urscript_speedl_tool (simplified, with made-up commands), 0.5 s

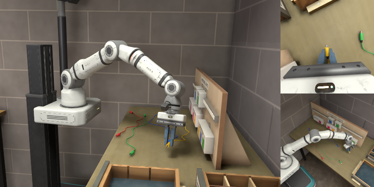R 127 409 970, -10 97 -24, -91 1 41, 12. Base. Camera 476, 0 21 98, 100 -2 0

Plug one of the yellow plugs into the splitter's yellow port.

speedl(in_tool([0.152, 0.157, -0.114, 0.24, 0.02, -0.92]), a=5)
rq_move(255)
set_base([0.000, 0.000, 0.000])
